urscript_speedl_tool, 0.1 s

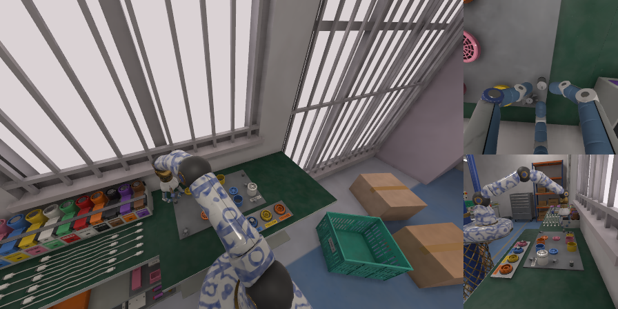R -321 728 518, 0 100 0, -100 0 0, 31, tips 0 -23 146, 21 12 147, -20 12 147. Base. Camera 1549, 0 63 77, 100 0 0

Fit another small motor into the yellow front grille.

speedl(in_tool([-0.001, 0.007, 0.003, 0.00, 0.00, 0.00]), a=5)
rq_move(199)
set_thumb([0.000, 0.000, 0.000])
set_index([0.000, 0.000, 0.000])
set_middle([0.000, 0.000, 0.000])
set_base([0.000, 0.000, 0.00])
